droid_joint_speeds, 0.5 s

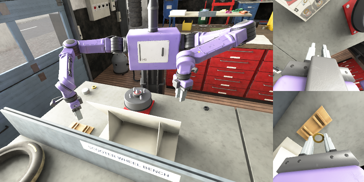R joints 119 77 47 100 -60 -89 -86, 472 -439 88, 1 0 -100, -73 -68 0, 37. L joints 121 45 63 120 -46 -91 33, 420 140 183, 0 0 -100, -88 -47 0, 25. Torso joints 822. Base. Camera 1030 -16 672, -80 -10 -59, -8 99 -7

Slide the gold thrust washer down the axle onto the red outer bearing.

[0.09, 0.00, 0.10, 0.67, 0.02, -0.19, 0.75, 0.72, 0.00, 0.00, 0.00, 0.00, 0.00, 0.00, 0.00, 0.73, 0.000, 0.000, 0.000, 0.000]
